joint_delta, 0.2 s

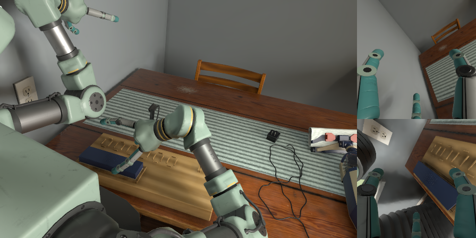R joints 53 16 -48 106 -121 90 -56, 426 103 163, -15 80 -58, 11 -57 -81, 142, tips 0 -82 146, 71 41 146, -71 41 147. L joints 73 -4 18 121 52 -158 131, 587 335 473, 93 20 -31, 18 -98 -10, 142, tips 0 82 147, 71 -41 147, -71 -41 147. Torso joints 298. Camera -61 -308 675, 76 36 -55, 48 -87 9

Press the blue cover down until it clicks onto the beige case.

R498565542525547534461500t500499500i500500500m500500500
